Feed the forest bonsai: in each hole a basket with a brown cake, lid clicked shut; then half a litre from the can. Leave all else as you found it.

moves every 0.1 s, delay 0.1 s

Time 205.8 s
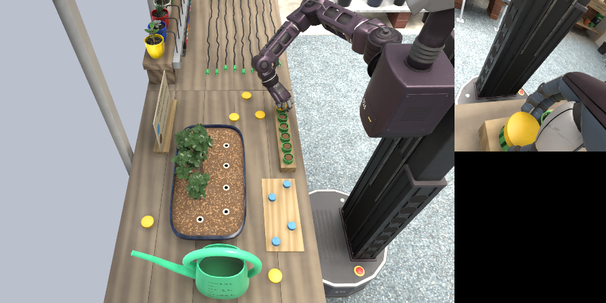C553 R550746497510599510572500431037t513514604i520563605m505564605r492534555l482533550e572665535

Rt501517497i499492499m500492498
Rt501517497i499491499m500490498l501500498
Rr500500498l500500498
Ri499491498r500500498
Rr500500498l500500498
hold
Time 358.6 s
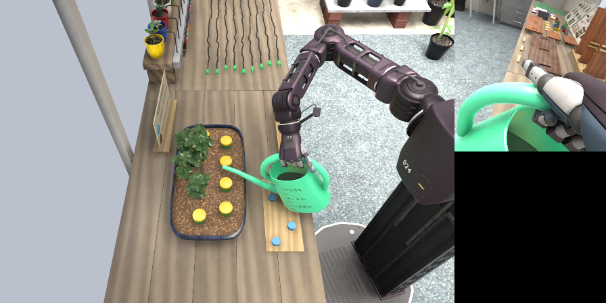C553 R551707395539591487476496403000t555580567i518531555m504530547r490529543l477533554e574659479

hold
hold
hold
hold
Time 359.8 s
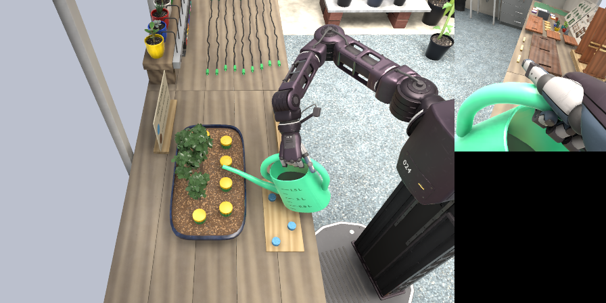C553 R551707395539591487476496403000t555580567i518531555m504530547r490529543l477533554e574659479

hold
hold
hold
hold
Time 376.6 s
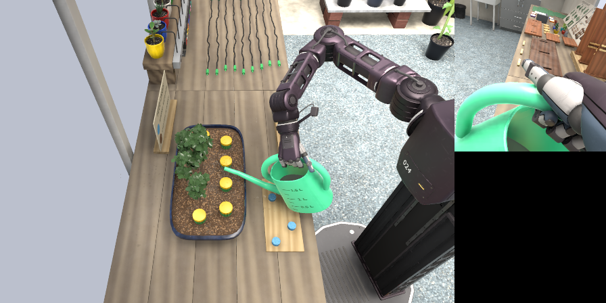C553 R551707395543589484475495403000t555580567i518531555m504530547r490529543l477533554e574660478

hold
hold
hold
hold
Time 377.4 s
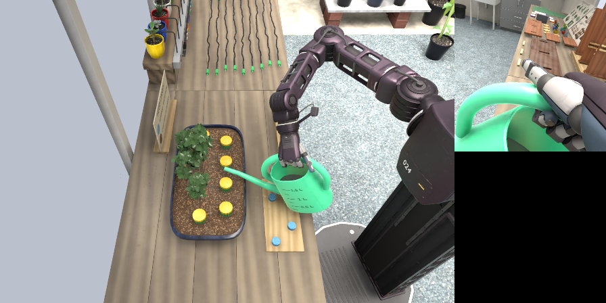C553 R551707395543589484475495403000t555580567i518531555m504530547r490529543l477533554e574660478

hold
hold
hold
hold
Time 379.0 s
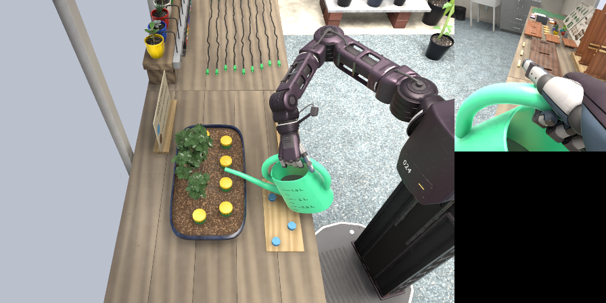C553 R551707395544588483475494403000t555580567i518531555m504530547r490529543l477533554e574660478

hold
hold
hold
hold
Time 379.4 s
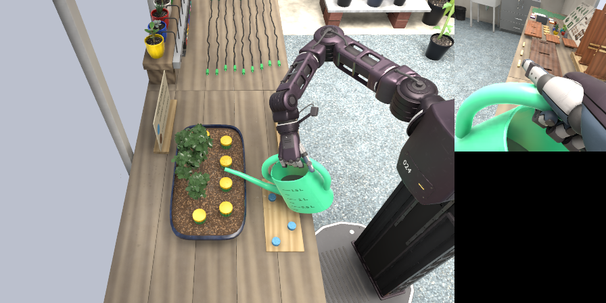C553 R551707395544588483475494403000t555580567i518531555m504530547r490529543l477533554e574660478

hold
hold
hold
hold
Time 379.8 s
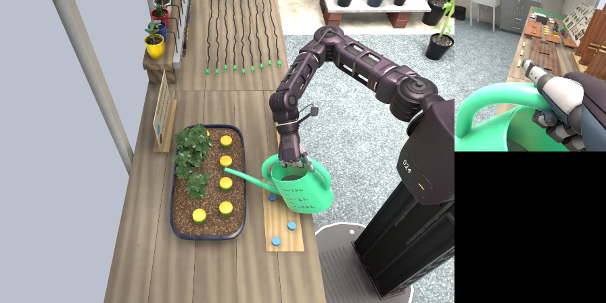C553 R551707395544588483475494403000t555580567i518531555m504530547r490529543l477533554e574660478

hold
hold
hold
hold
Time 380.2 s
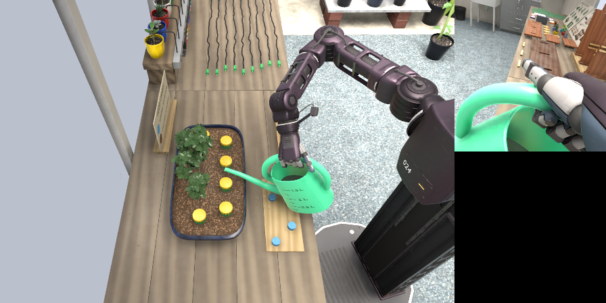C553 R551707395544588483475494403000t555580567i518531555m504530547r490529543l477533554e574660478

hold
hold
hold
hold
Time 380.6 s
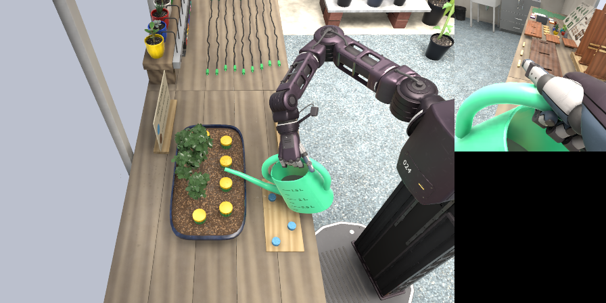C553 R551707395544588483475494403000t555580567i518531555m504530547r490529543l477533554e574660478

hold
hold
hold
R502497499500500499500
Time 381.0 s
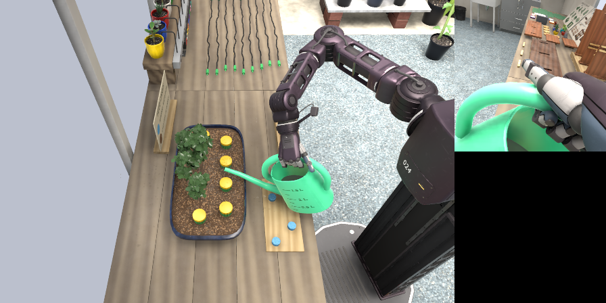C553 R551707395544588483475494403000t555580567i518531555m504530547r490529543l477533554e574660478

hold
hold
hold
hold
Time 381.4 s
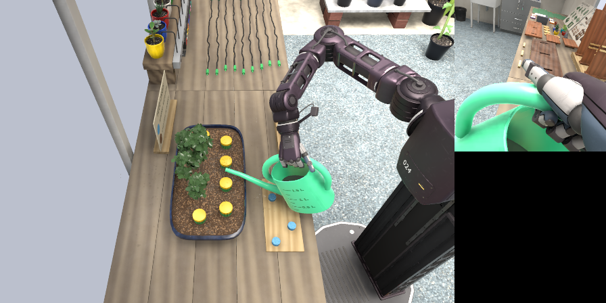C553 R552707395544588483475494403000t555580567i518531555m504530547r490529543l477533554e574660479

hold
hold
hold
hold
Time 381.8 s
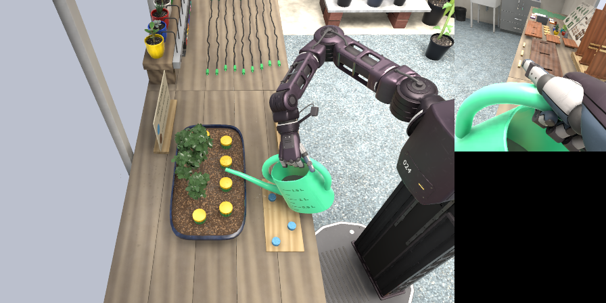C553 R552707395544588483475494403000t555580567i518531555m504530547r490529543l477533554e574660479

hold
hold
hold
hold
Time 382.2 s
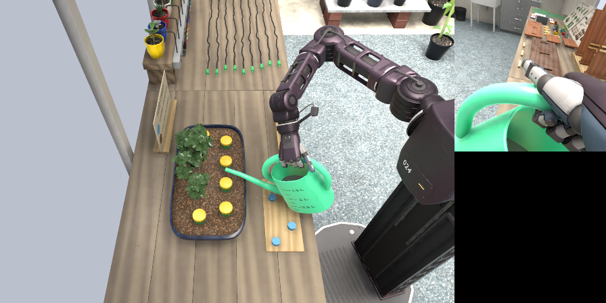C553 R552707395544588483475494403000t555580567i518531555m504530547r490529543l477533554e574660479

hold
hold
hold
hold
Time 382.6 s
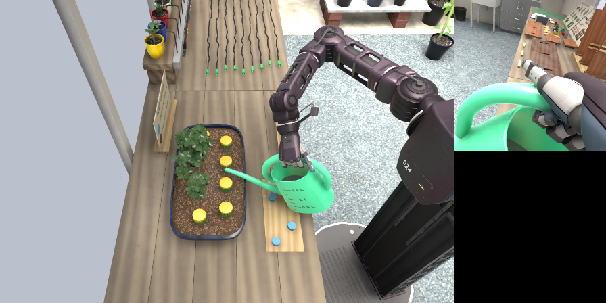C553 R552707395544588483475494403000t555580567i518531555m504530547r490529543l477533554e574660479

hold
hold
hold
hold
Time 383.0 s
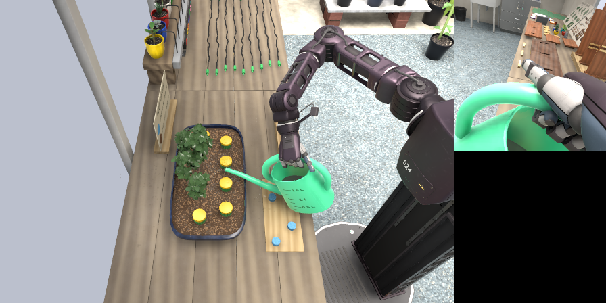C553 R552707395544588483475494403000t555580567i518531555m504530547r490529543l477533554e574660479

R501497499500500499500
hold
hold
hold
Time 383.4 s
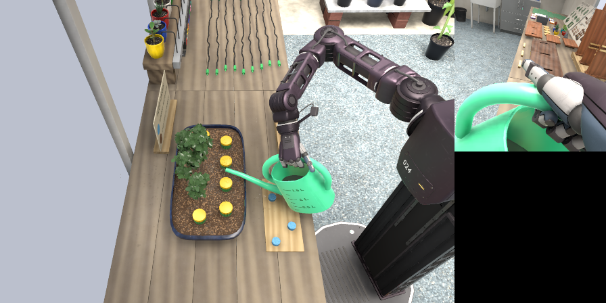C553 R552707395545588483475494403000t555580567i518531555m504530547r490529543l477533554e574660478

hold
hold
hold
hold
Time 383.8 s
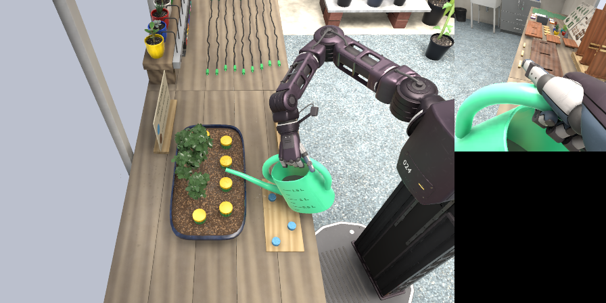C553 R552707395545588483475494403000t555580567i518531555m504530547r490529543l477533554e574660478

hold
R501497499
hold
hold
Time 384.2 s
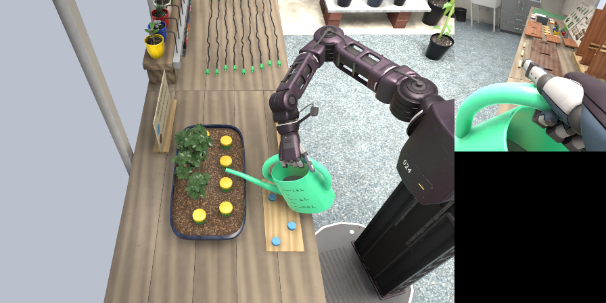C553 R552707395545588483475494403000t555580567i518531555m504530547r490529543l477533554e574660478

hold
hold
hold
hold
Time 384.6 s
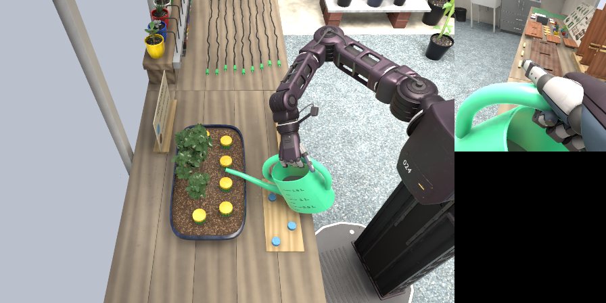C553 R552707395545588483475494403000t555580567i518531555m504530547r490529543l477533554e574660478

hold
hold
hold
hold
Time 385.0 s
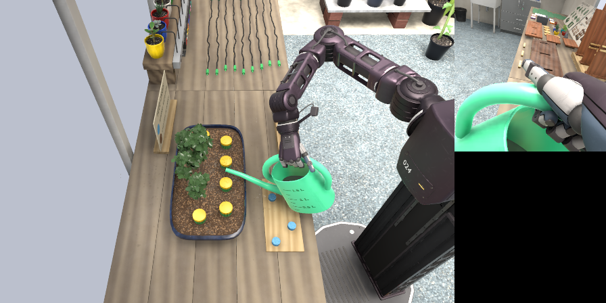C553 R552707395545588483475494403000t555580567i518531555m504530547r490529543l477533554e574660478

hold
hold
hold
R501497499500500499500
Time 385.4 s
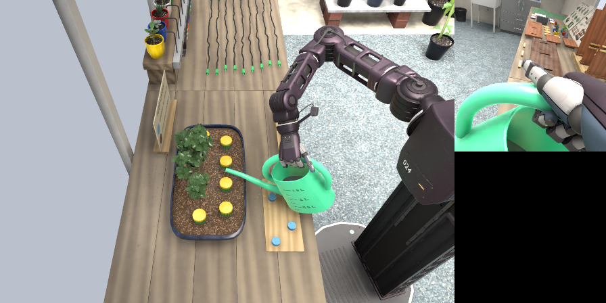C553 R552707395545588483475494403000t555580567i518531555m504530547r490529543l477533554e574660478

hold
hold
hold
hold
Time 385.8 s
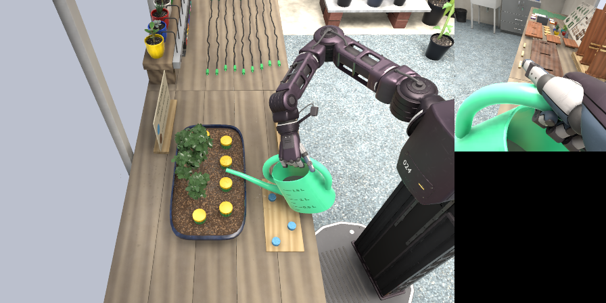C553 R552706395545587483475494403000t555580567i518531555m504530547r490529543l477533554e574660478

hold
hold
hold
hold
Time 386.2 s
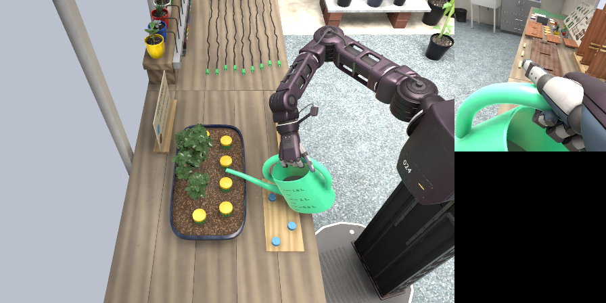C553 R552706395545587483475494403000t555580567i518531555m504530547r490529543l477533554e574660478

hold
hold
hold
hold
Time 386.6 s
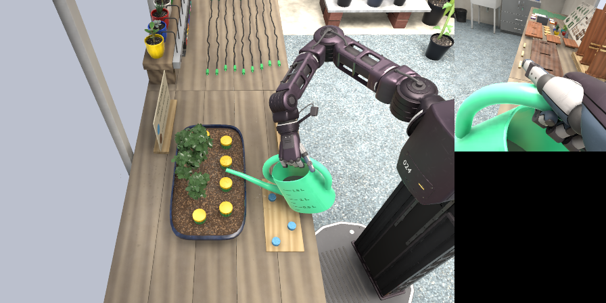C553 R552706395545587483475494403000t555580567i518531555m504530547r490529543l477533554e574660478

hold
hold
hold
hold
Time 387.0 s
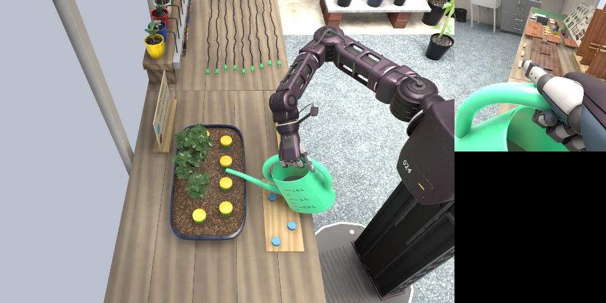C553 R552706395545587483475494403000t555580567i518531555m504530547r490529543l477533554e574660478

hold
hold
hold
hold
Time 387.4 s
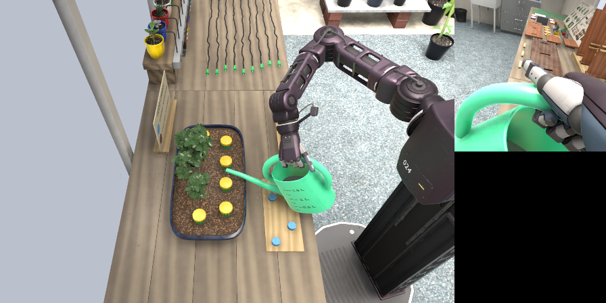C553 R552706395545587483475494403000t555580567i518531555m504530547r490529543l477533554e574660478

hold
hold
hold
R501497499
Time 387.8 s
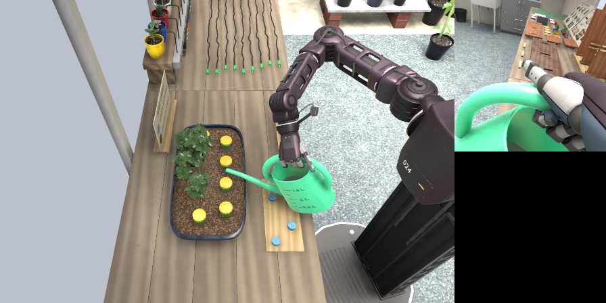C553 R552706395545587483475494403000t555580567i518531555m504530547r490529543l477533554e574660478

hold
hold
hold
hold
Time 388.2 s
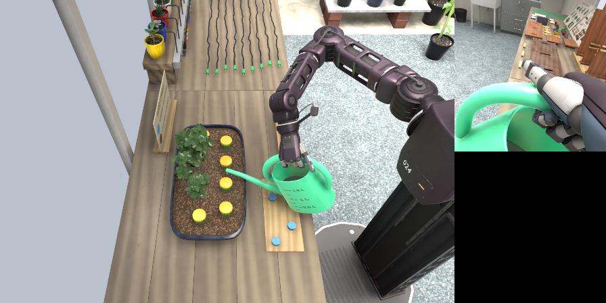C553 R552706395545587483475494403000t555580567i518531555m504530547r490529543l477533554e574660478

hold
R501497499499500499500
hold
hold
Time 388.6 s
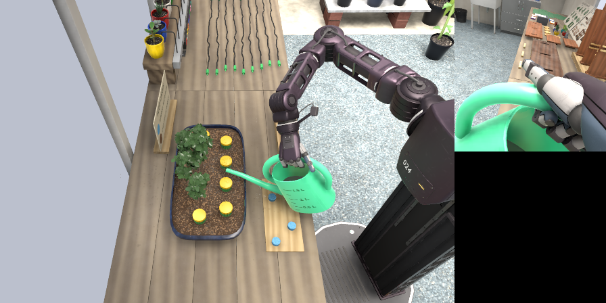C553 R552706395546587482475494403000t555580567i518531555m504530547r490529543l477533554e574660478

hold
hold
hold
hold
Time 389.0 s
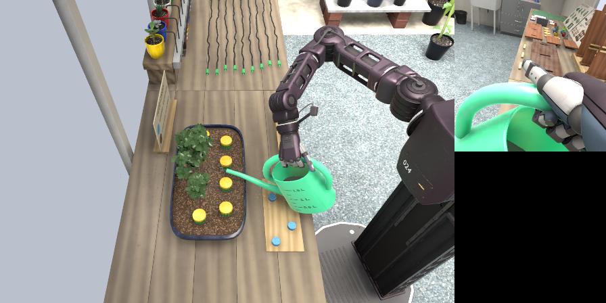C553 R552706395546587482475493404000t555580567i518531555m504530547r490529543l477533554e574660478

hold
hold
R500497499
hold
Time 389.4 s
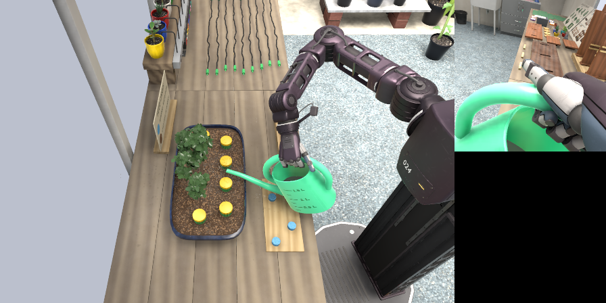C553 R552706395546587482475493404000t555580567i518531555m504530547r490529543l477533554e574660478

hold
hold
hold
hold
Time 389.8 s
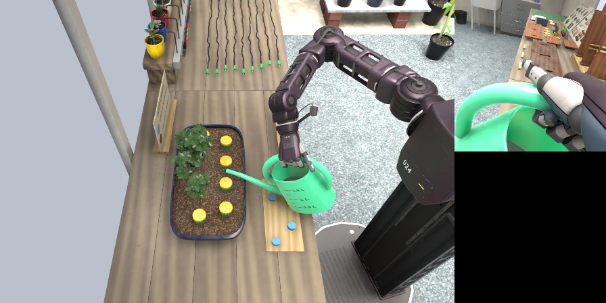C553 R552706395546587482475493403000t555580567i518531555m504530547r490529543l477533554e574660478

hold
hold
hold
hold
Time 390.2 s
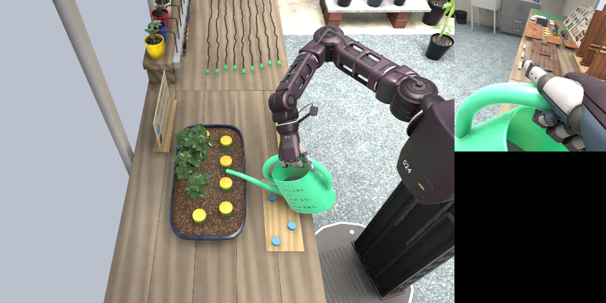C553 R552706395546587482475493403000t555580567i518531555m504530547r490529543l477533554e574660478

hold
hold
hold
hold
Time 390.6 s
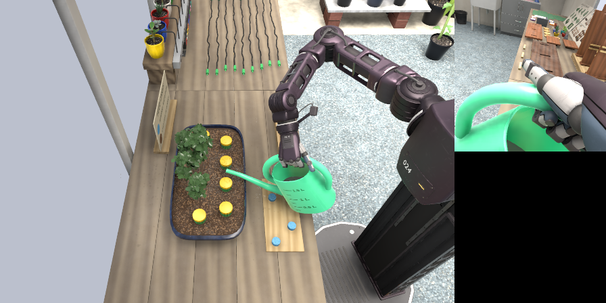C553 R552706395546587482475493403000t555580567i518531555m504530547r490529543l477533554e574660478

hold
hold
hold
hold
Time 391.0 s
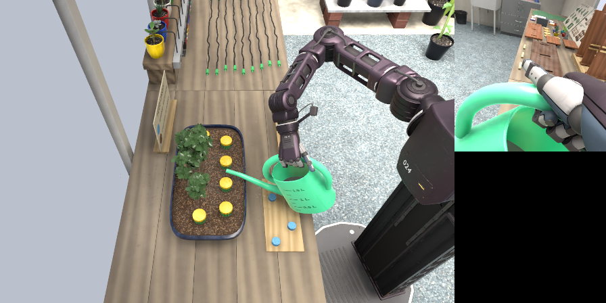C553 R552706395546587482475493403000t555580567i518531555m504530547r490529543l477533554e574660478

hold
hold
hold
hold
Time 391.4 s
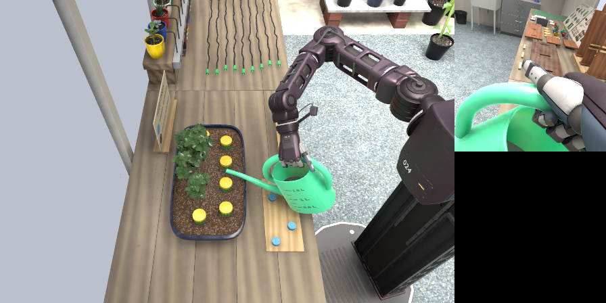C553 R552706395546587482475493403000t555580567i518531555m504530547r490529543l477533554e574660478

R501497499500500499500
hold
hold
hold
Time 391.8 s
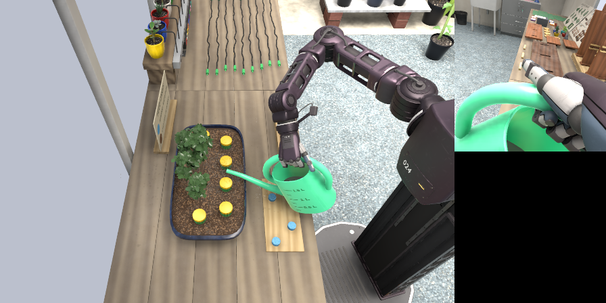C553 R552706395546587482475493403000t555580567i518531555m504530547r490529543l477533554e574660478

hold
hold
hold
hold
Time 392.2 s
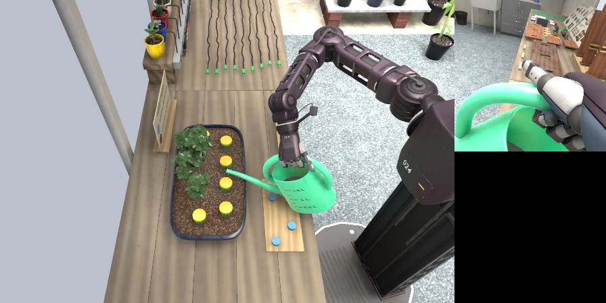C553 R552706395546587482475493403000t555580567i518531555m504530547r490529543l477533554e574660478

hold
hold
hold
hold
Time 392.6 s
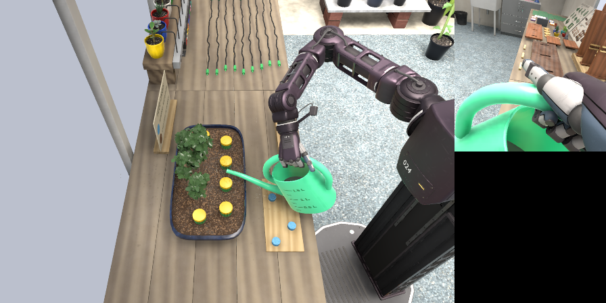C553 R552706395546587482475493404000t555580567i518531555m504530547r490529543l477533554e574660478

hold
hold
hold
R500497500
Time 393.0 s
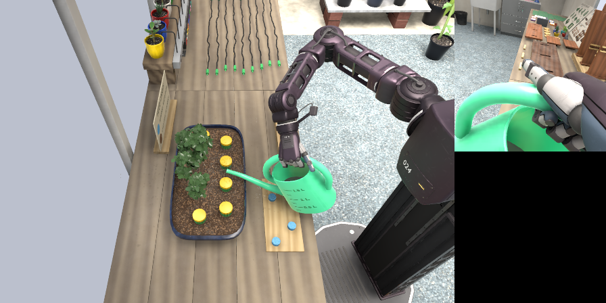C553 R552706395546587482475493404000t555580567i518531555m504530547r490529543l477533554e574660478

hold
hold
R501497499
hold
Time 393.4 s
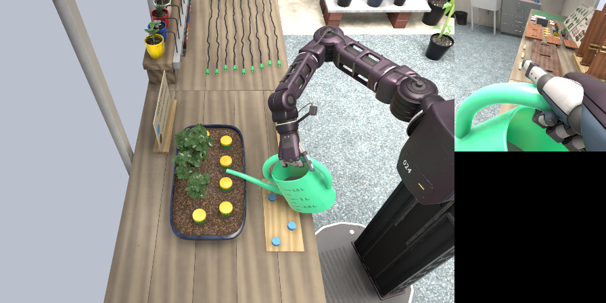C553 R552706395546587482475493403000t555580567i518531555m504530547r490529543l477533554e574660478

hold
hold
hold
hold
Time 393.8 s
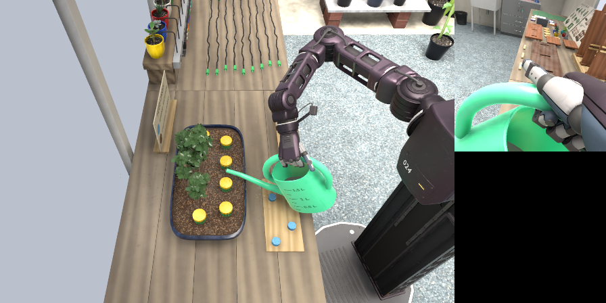C553 R552706395546587482475493404000t555580567i518531555m504530547r490529543l477533554e574660478

hold
hold
hold
hold
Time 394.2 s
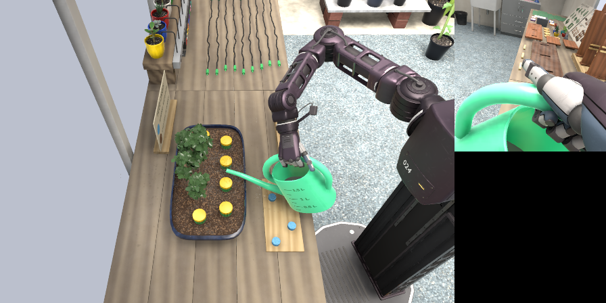C553 R552706395546587482475493404000t555580567i518531555m504530547r490529543l477533554e574660478

hold
hold
hold
hold
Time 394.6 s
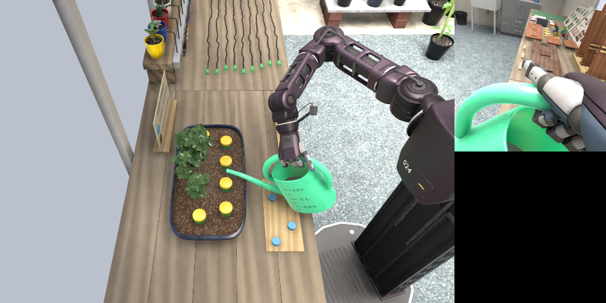C553 R552706395546587482475493404000t555580567i518531555m504530547r490529543l477533554e574660478

R501497499500500499500
hold
hold
hold
